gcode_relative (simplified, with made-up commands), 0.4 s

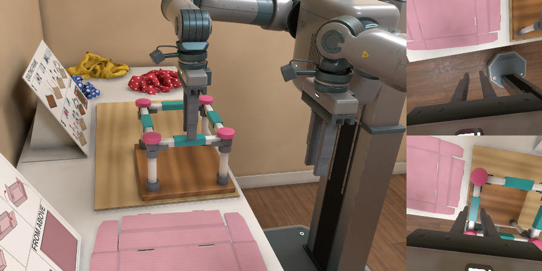R 525 197 190, 0 0 -100, 0 -100 0, 36. L 313 450 221, 0 0 -100, -2 -100 0, 31. Base. Camera 714 1100 640, -21 -87 -45, -97 22 4

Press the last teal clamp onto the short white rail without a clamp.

T1 G91 G1 X-42.5 Y-17.6 Z57.8
T2 G91 G1 X-0.3 Y0.0 Z0.1
